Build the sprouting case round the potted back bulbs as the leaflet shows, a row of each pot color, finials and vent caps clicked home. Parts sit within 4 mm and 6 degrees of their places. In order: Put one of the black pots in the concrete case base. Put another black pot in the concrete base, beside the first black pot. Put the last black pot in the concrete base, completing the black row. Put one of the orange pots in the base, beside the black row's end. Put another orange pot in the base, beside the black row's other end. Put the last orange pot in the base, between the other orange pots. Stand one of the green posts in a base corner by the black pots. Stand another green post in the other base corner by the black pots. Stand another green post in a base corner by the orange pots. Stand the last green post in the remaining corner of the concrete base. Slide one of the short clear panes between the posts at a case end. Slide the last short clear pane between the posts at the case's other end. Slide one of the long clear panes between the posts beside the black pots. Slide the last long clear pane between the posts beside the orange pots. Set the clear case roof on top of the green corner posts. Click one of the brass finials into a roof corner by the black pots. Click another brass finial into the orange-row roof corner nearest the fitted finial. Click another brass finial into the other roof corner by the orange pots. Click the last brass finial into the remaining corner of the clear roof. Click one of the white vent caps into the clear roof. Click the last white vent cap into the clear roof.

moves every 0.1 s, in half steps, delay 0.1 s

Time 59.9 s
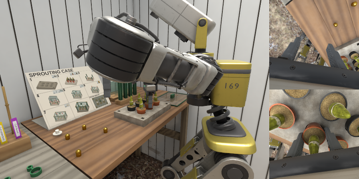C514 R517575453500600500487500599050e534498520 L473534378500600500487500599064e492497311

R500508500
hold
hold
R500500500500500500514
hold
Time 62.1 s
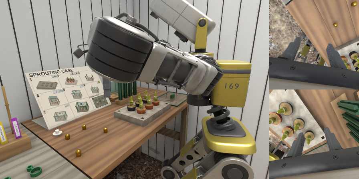C514 R487540483501600499442501581049e544493525 L473534378500600500487500599064e492497311

R422486577503462501500
R439500557501470502500
R464514533501480502500
R483518516503490501500
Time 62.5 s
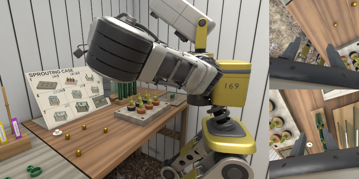C514 R473538496501600499425501566041e540494523 L473534378500600500487500599064e492497311

R493510505503496501500
R497502499501498502497
R499500498501500502497
hold
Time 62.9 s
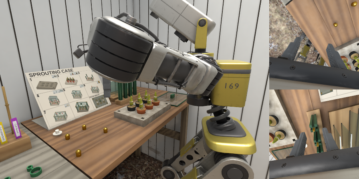C514 R471540498500600500422500562038e538496522 L473534378500600500487500599064e492497311

hold
hold
R500512500
R500528500500498500500
R500552500
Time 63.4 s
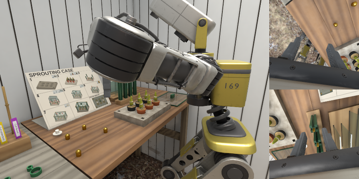C514 R471541498500600500422500563038e539496522 L473534378500600500487500599064e492497311

R500568500
R501570502
R501560502
R502544499
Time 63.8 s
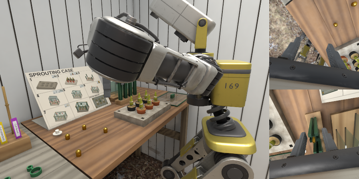C514 R471553498500600500421500562038e539501524 L473534378500600500487500599064e492497311

R499530498e501508502
R500516500e500498500
hold
hold
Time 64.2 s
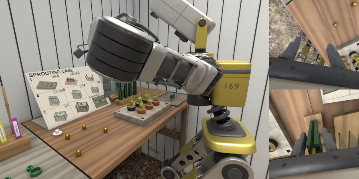C514 R471561498500600500421500562038e539503525 L473534378500600500487500599064e492497311

R500500500500500500474
hold
hold
hold
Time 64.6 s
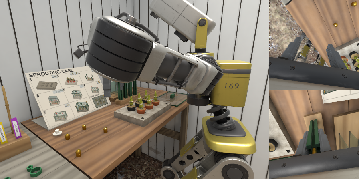C514 R471561498500600500421500562021e539503525 L473534378500600500487500599064e492497311

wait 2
R500486500
R500472500
R499460498
R499456492
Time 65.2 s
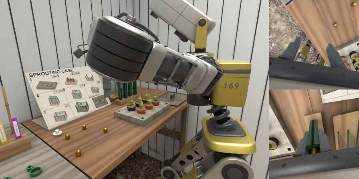C514 R471557498500600500421500562022e539502525 L473534378500600500487500599064e492497311

R501458471
R504464444500498500500
R506476413
R505486391
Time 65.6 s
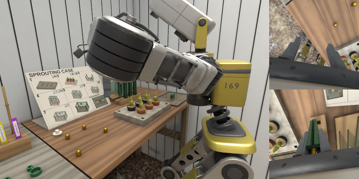C514 R472548487500600500421500561022e536498521 L473534378500600500487500599064e492497311

R505492380
R504494378e456480447
R507496379
R507498386
